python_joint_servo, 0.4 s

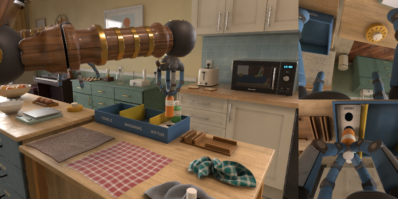R joints 29 95 -85 69 93 -97 -5, 832 -187 230, -1 0 -100, 70 71 -1, 17, tips 0 -18 178, 19 0 179, 0 19 178, -18 0 178. L joints 63 94 -78 113 85 -93 20, 680 350 269, 25 7 -97, -84 50 -18, 195, tips 0 110 179, 110 0 179, 0 -110 179, -110 0 179. Torso joints 313. Base. Camera -69 -758 437, 77 60 -23, 62 -79 0
right.servo_j([0.510, 1.653, -1.485, 1.212, 1.620, -1.686, -0.087])
right.gripper.move(0.017)
right.move_thumb(0.000, -0.018, 0.178)
right.move_index(0.019, 0.000, 0.179)
right.move_middle(0.000, 0.019, 0.178)
right.move_ring(-0.018, 0.000, 0.178)
left.servo_j([1.107, 1.649, -1.362, 1.980, 1.483, -1.619, 0.348])
left.gripper.move(0.195)
left.move_thumb(0.000, 0.110, 0.179)
left.move_index(0.110, 0.000, 0.179)
left.move_middle(0.000, -0.110, 0.179)
left.move_ring(-0.110, 0.000, 0.179)
torso.move(0.313)
base.move(0.000, 0.000, 0.000)

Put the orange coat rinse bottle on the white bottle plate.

right.servo_j([0.504, 1.633, -1.518, 1.209, 1.604, -1.642, -0.087])
right.gripper.move(0.003)
right.move_thumb(0.000, -0.001, 0.168)
right.move_index(-0.010, 0.001, 0.160)
right.move_middle(0.000, -0.009, 0.161)
right.move_ring(0.010, -0.001, 0.161)
left.servo_j([1.108, 1.648, -1.362, 1.980, 1.484, -1.618, 0.347])
